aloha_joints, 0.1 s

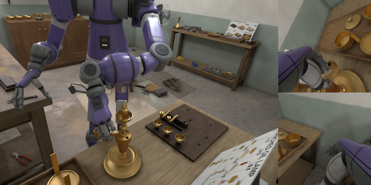R joints -10 27 0 134 7 -70 66, 358 -242 926, 26 33 -91, 79 -62 0, 96, tips 15 -12 123, 21 106 124, 4 106 125, -13 107 122. L joints 67 18 -77 85 17 -96 67, 515 94 919, -8 35 -93, -98 -21 1, 22, tips 15 -28 125, 24 -65 126, 6 -65 125, -10 -40 66. Torso joints 524. Base. Camera 1003 184 1365, -87 1 -49, -2 100 7
[1.173, 0.320, -1.350, 1.481, 0.304, -1.672, 1.176, 0.23, 0.015, -0.028, 0.125, 0.024, -0.065, 0.126, 0.006, -0.065, 0.125, -0.010, -0.040, 0.066, -0.168, 0.463, 0.005, 2.338, 0.114, -1.224, 1.146, 1.00, 0.015, -0.012, 0.123, 0.021, 0.106, 0.124, 0.004, 0.106, 0.125, -0.013, 0.107, 0.122, 0.524, 0.000, 0.000, 0.000]

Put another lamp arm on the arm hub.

[1.205, 0.332, -1.318, 1.544, 0.329, -1.735, 1.151, 0.25, 0.015, -0.027, 0.125, 0.024, -0.066, 0.126, 0.006, -0.067, 0.125, -0.010, -0.040, 0.066, -0.168, 0.463, 0.005, 2.339, 0.113, -1.224, 1.147, 1.00, 0.015, -0.012, 0.123, 0.021, 0.106, 0.124, 0.004, 0.106, 0.125, -0.013, 0.107, 0.122, 0.524, 0.000, 0.000, 0.000]
